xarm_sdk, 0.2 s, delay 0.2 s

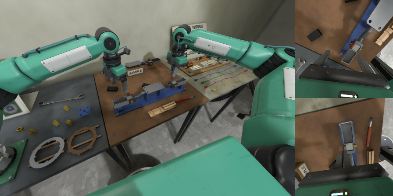R 573 -343 942, 2 -1 -100, -99 -14 -1, 4. L 545 -19 955, 0 0 -100, -89 -47 0, 92. Head -19 46. Camera 132 -28 1273, 66 -22 -72, -32 -95 0
right.set_servo_cartesian([572.5, -342.6, 942.0, -179.2, -0.5, -82.0])
right.set_gripper_position(34)
left.set_servo_cartesian([544.7, -19.2, 954.8, -179.8, -0.1, -62.3])
left.set_gripper_position(714)
head.move(-18.9, 45.9)

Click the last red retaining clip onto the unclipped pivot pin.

right.set_servo_cartesian([568.1, -343.4, 918.1, -178.5, -0.3, -82.1])
right.set_gripper_position(0)
left.set_servo_cartesian([544.6, -19.4, 954.7, -179.7, -0.1, -62.3])
